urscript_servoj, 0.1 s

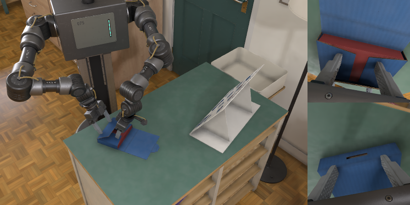R joints 81 24 -105 118 -57 -34 129, 464 -72 824, 30 31 -90, -71 70 0, 80. L joints 85 1 -107 65 -65 21 23, 529 -4 822, -24 -24 -94, 72 -70 0, 61. Torso joints 718. Base. Camera 1565 -201 1972, -69 25 -68, 35 94 -1
servoj([1.4102, 0.4250, -1.8311, 2.0639, -0.9911, -0.5892, 2.2471]) # right
rq_move(69) # right
servoj([1.4900, 0.0239, -1.8738, 1.1408, -1.1291, 0.3748, 0.3953]) # left
rq_move(113) # left
set_torso([0.718])
set_base([0.000, 0.000, 0.0000])

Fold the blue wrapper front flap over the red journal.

servoj([1.3997, 0.4266, -1.8344, 2.0538, -0.9849, -0.5889, 2.2339]) # right
servoj([1.4912, 0.0280, -1.8739, 1.1416, -1.1307, 0.3767, 0.3923]) # left
rq_move(112) # left
